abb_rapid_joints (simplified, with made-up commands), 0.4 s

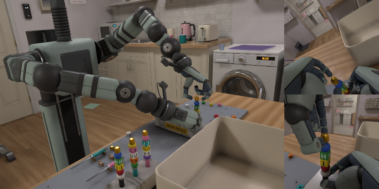R joints 91 10 70 60 15 -4 -18, 663 93 67, -6 74 -67, 100 8 0, 2, tips 13 28 104, 14 49 106, 5 37 56, -8 35 50. L joints 124 9 46 74 47 -5 6, 664 100 143, 9 -24 -97, -92 -39 1, 17, tips 14 -19 91, 14 -59 92, 5 -36 62, -9 -34 55. Torso joints 643. Base. Camera 1002 -510 410, -66 68 -32, 74 67 -8
T_ROB_R: MoveAbsJ [91.3,10.1,70.1,60.1,15.2,-3.7,-18.2], v10, fine, tool0;
T_ROB_R: g_MoveTo 2.2;
T_ROB_R: Set_thumb [12.5,28.4,104.1];
T_ROB_R: Set_index [13.7,49.1,105.6];
T_ROB_R: Set_middle [5.5,37.3,56.4];
T_ROB_R: Set_ring [-8.5,34.9,49.8];
T_ROB_L: MoveAbsJ [123.8,9.3,45.7,73.8,47.2,-5.4,6.3], v10, fine, tool0;
T_ROB_L: g_MoveTo 16.7;
T_ROB_L: Set_thumb [14.0,-18.7,90.5];
T_ROB_L: Set_index [14.1,-59.5,91.8];
T_ROB_L: Set_middle [5.5,-36.5,62.4];
T_ROB_L: Set_ring [-8.5,-33.6,55.1];
Set_torso [642.9];
Set_base [0.0,0.0,0.0];

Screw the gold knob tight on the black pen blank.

T_ROB_R: MoveAbsJ [91.3,10.1,70.1,60.2,15.2,-3.6,-18.2], v10, fine, tool0;
T_ROB_R: g_MoveTo 0.0;
T_ROB_R: Set_thumb [13.3,32.8,103.0];
T_ROB_R: Set_index [14.3,44.6,104.2];
T_ROB_R: Set_middle [5.4,37.3,56.5];
T_ROB_R: Set_ring [-8.5,34.8,49.9];
T_ROB_L: MoveAbsJ [117.0,-9.8,43.1,50.0,71.7,-13.6,29.6], v300, fine, tool0;
T_ROB_L: g_MoveTo 13.7;
T_ROB_L: Set_thumb [14.1,-21.4,89.5];
T_ROB_L: Set_index [14.6,-55.8,90.3];
T_ROB_L: Set_middle [5.5,-36.5,61.9];
Set_base [0.0,0.1,0.0];
